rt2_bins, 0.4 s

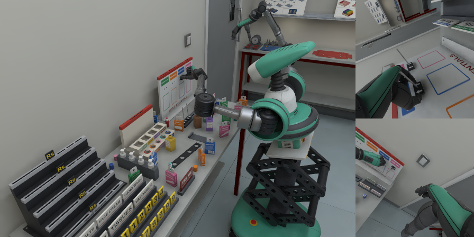R 443 -399 1237, 0 0 -100, 100 0 0, 96, tips 15 -12 123, 21 106 124, 4 106 125, -13 107 122, -28 104 102. L 719 -114 1027, 95 3 -32, -3 100 1, 17, tips 14 -25 124, 15 -70 125, 7 -45 63, -10 -43 56, -22 -42 51. Base. Camera -128 1293 1675, 47 -73 -51, -85 -52 -3

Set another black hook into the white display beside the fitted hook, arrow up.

0 128 128 128 128 128 128 0 128 128 128 128 128 128 128 128 128 128 128 128 128 128 128 128 128 128 128 128 128 244 126 150 135 125 106 136 128 128 128 128 128 128 128 128 128 128 128 128
